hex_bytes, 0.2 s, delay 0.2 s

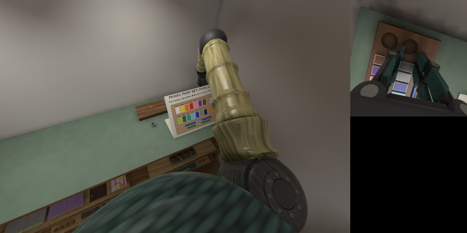R 280 682 966, 28 95 11, 40 -1 -92, 29. Base. Head -33 48. Camera 726, 0 74 67, 100 0 0

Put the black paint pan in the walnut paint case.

800800800800800800A5E800800800800800
